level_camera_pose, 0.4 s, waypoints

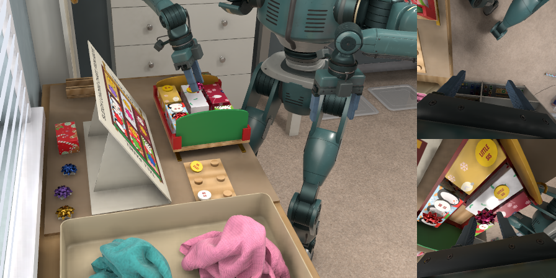R -10 676 1279, 34 94 -9, 25 0 97, 45. L 340 636 1056, 0 100 0, 99 0 14, 90. Base. Camera 817, 2 56 83, 100 -4 0
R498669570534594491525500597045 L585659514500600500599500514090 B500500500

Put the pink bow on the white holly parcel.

R498670570534594491525500597035 L585659514500600500599500515090
